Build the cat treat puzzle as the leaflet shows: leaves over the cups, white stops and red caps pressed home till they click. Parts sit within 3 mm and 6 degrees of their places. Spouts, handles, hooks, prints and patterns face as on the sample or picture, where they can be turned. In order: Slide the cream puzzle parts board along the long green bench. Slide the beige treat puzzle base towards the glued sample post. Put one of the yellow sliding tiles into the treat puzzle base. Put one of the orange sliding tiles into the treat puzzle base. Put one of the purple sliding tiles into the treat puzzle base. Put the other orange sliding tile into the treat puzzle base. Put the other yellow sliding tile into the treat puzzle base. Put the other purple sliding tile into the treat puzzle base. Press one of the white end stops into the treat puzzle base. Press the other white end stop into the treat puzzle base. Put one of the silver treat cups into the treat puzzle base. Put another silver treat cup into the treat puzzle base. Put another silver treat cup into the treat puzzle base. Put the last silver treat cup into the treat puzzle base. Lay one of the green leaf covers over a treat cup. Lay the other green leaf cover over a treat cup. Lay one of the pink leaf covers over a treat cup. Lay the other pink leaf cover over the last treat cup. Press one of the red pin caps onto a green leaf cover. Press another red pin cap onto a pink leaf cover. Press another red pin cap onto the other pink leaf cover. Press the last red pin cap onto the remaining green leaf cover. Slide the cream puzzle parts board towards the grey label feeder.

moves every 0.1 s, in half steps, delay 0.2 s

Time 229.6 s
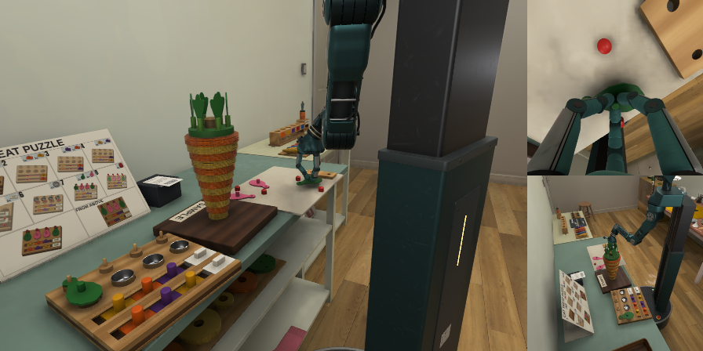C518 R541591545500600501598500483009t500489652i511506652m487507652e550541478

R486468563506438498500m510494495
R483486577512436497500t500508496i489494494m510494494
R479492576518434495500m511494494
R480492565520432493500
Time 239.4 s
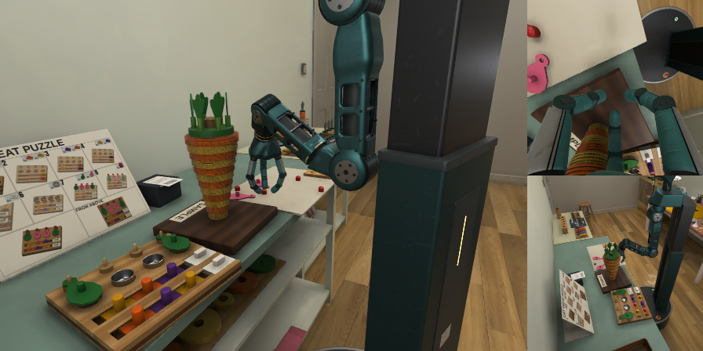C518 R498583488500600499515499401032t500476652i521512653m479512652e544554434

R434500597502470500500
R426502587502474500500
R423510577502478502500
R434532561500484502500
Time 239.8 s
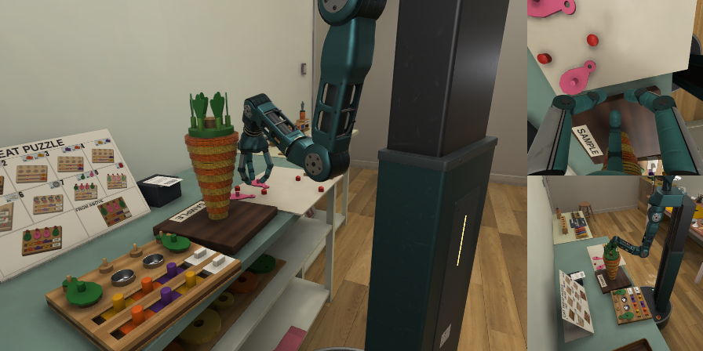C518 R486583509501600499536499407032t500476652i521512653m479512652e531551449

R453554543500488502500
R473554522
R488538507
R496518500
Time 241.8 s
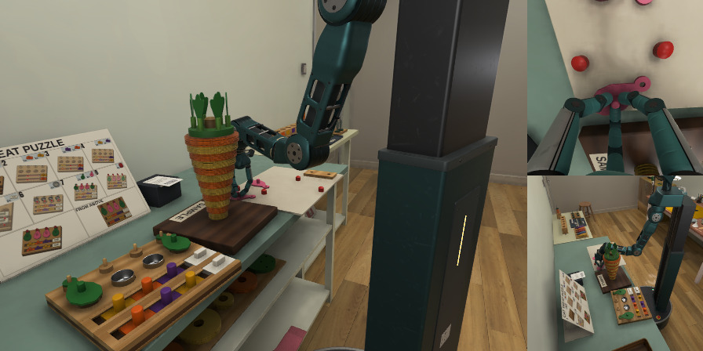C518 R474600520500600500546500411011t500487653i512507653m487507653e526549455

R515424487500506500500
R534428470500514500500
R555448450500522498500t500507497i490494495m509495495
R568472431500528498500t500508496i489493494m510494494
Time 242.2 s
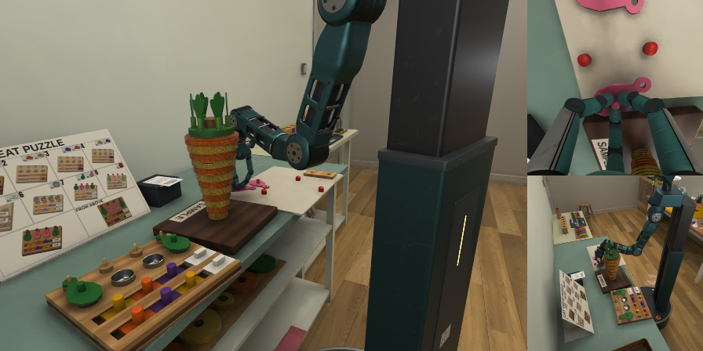C518 R476587519499600500543500410009t500488652i511506652m488507652e527550454

R571488419498532498500t500509496m511494494
R564498407498530500500
R555502400498528500500
R543504395500524498500
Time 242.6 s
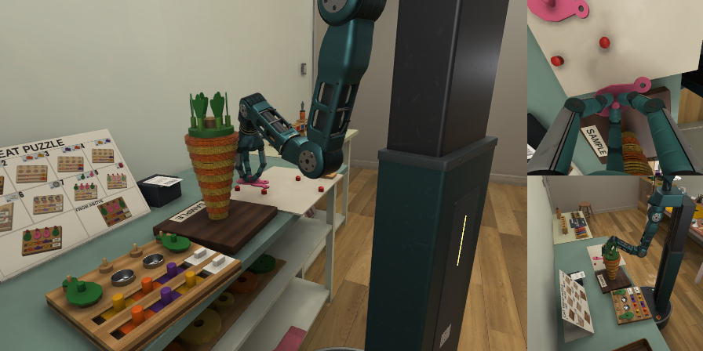C518 R490582504500600500524500403009t500488652i511506652m488507652e537553441

R531502392500518498500
R519500388498510498500
R506502387
R494502388498496498500
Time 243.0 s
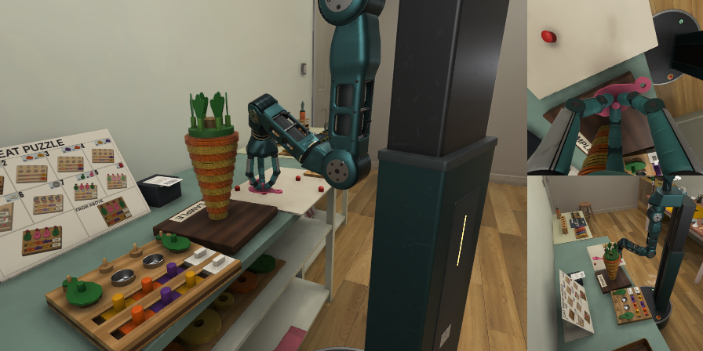C518 R498582482500600501509501400009t500488652i511506652m488507652e550554430

R482502389498490500500
R465500392498486502500
R447500397500482504500
R423496405503478510500
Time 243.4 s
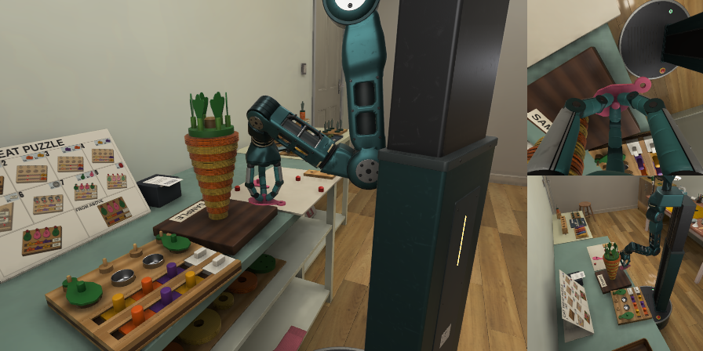C518 R496582459499600501512501401009t500488652i511506652m488507652e557553432

R404494410503478514500
R392494415501484514500
R386494419499490514500
R383494428499498514500
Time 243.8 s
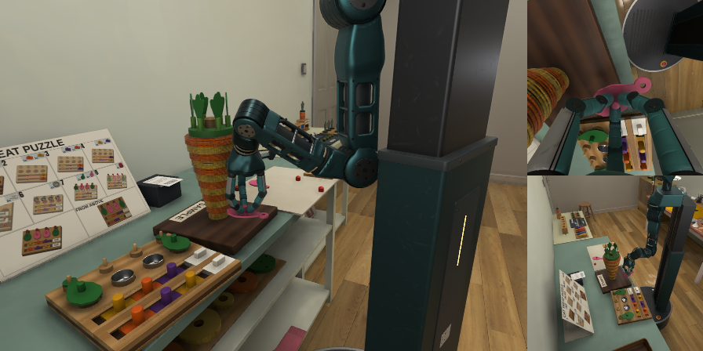C518 R480581440492600503526505404009t500488652i511506652m488507652e544554434

R381494434497508512500
R376494442493516511500
R374494448491524511500
R373494454489532513500
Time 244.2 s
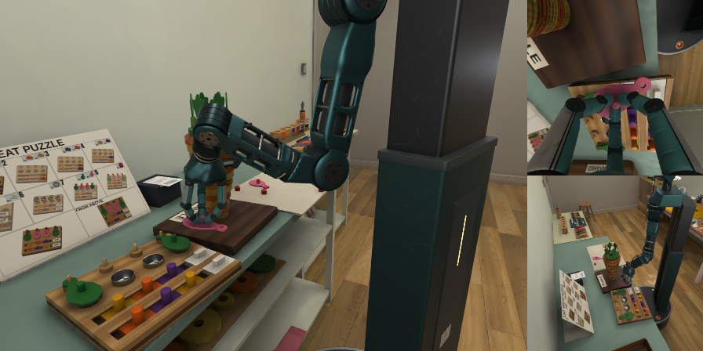C518 R455580425483599503524507403009t500488652i511506652m488507652e523551426

R373494458485538513500
R373492462479548515500
R377490462473558516500
R387490462465568516500
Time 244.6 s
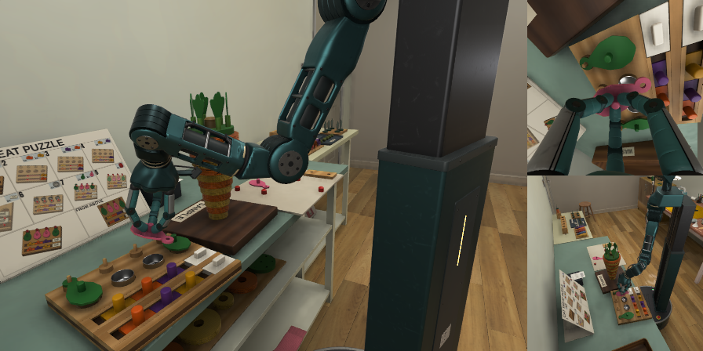C518 R429579416476597499500499400009t500488652i511506652m488507652e500540419

R403492460459576513500
R429496463457584509500
R454498469458588503500
R476504476462588495500
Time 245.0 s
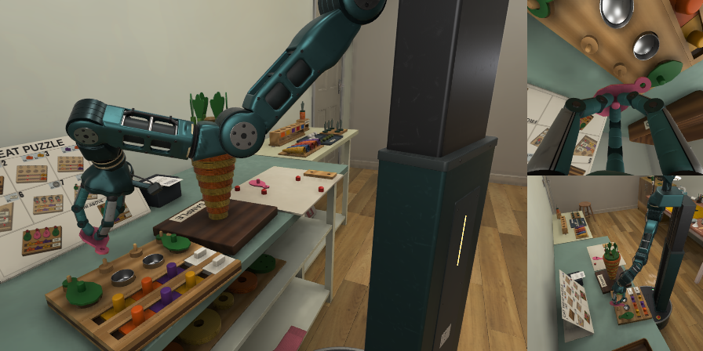C518 R406577407463593490454473416009t500488652i511506652m488507652e481523416

R495506480465590488500
R511510487471590482500
R524512492474592476500
R530510496476590474500
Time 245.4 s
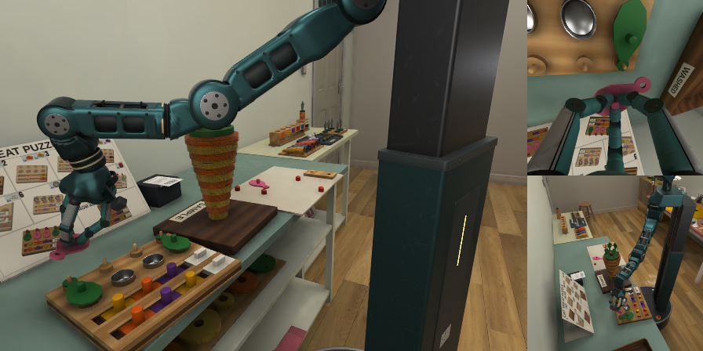C518 R402578402461592491413461469009t500488652i511506652m488507652e473512417

R530506496478588475500
R532504496482586475500
R534504498484582475500
R542506499488576475500
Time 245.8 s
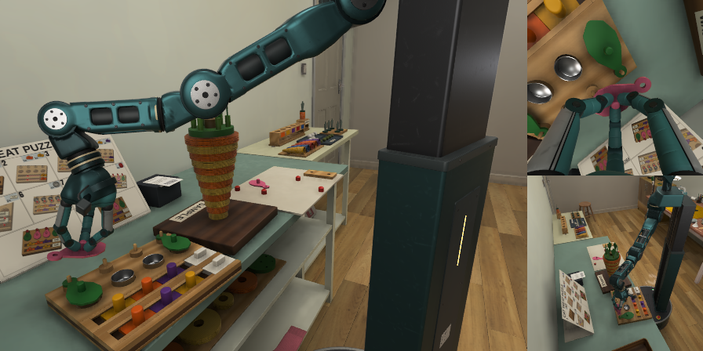C518 R408580401474597497409477533009t500488652i511506652m488507652e471512421

R546506503492572474500
R549508507496568474500
R545508507498566476500
R530506502499570486500
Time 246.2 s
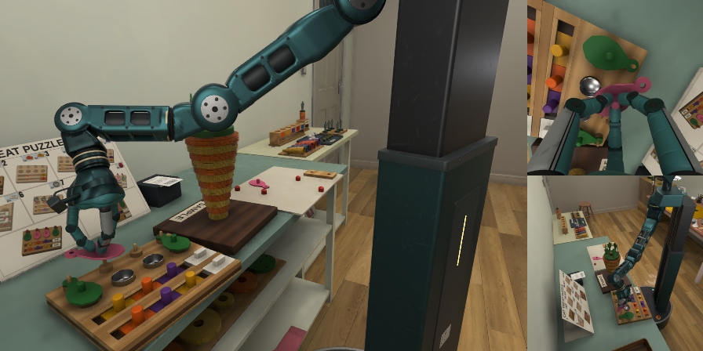C518 R417581401491600499437495578009t500488652i511506652m488507652e477521425

R510502493500574494500
R501504490500574498500t500508496i490493495m509495496
R499506490500566500500t500509496i489493494m510494495
R499512492500546502500i489493494
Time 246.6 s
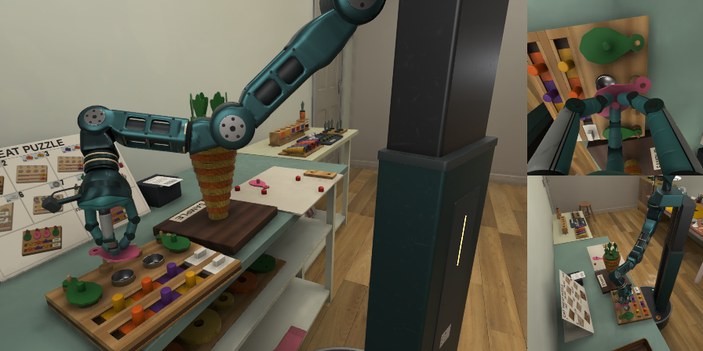C518 R422582401500600500482500598009t500488652i511506652m488507652e485530426

R500514496500526502500t500509495i489493493
R500512500500512500500i489493493
hold
hold
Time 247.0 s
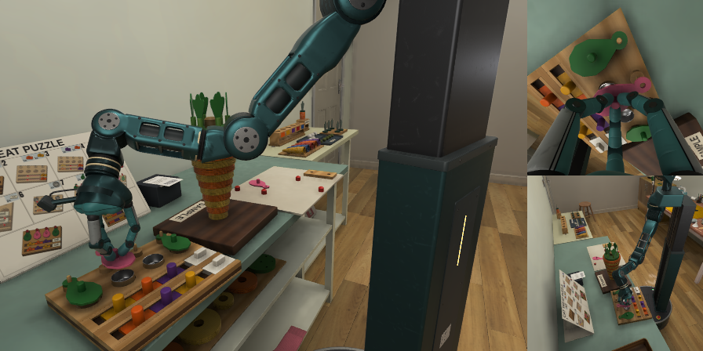C518 R422585399500600500512500599008t500488652i511506652m488507652e489534426

hold
R502508498
R502516498500498500500
R502518498
